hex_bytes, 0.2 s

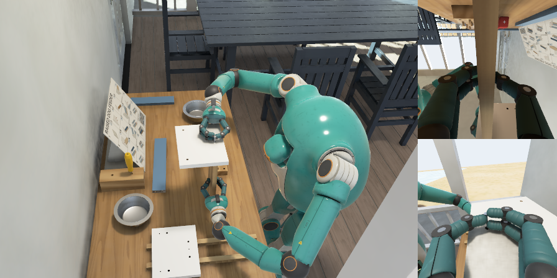R 53 899 964, 2 15 -99, -100 2 -1, 0, tips 0 -9 130, 12 7 131, -12 7 131. L 56 1140 961, -14 -1 99, -99 -5 -14, 11, tips 0 14 145, 12 -15 146, -12 -14 146. Base. Camera 1283, 2 68 73, 100 -4 0

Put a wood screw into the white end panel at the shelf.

7EA7FE806800800800FFF800800800800800800800800800800800800800800800FFF800800800800800800800800800800800800
